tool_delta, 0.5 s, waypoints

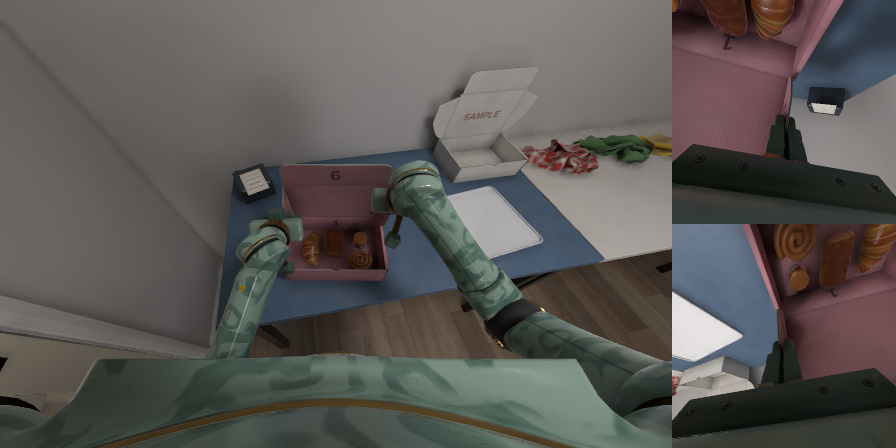R 131 444 358, 1 86 51, -100 -1 3, 2. L -132 473 360, -2 55 83, -100 2 -3, 3. Base. Head 0 55. Camera 653, 0 82 57, 100 0 0

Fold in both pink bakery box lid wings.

R567498516500444508498 L559506494497446494497 B500500500 E500500
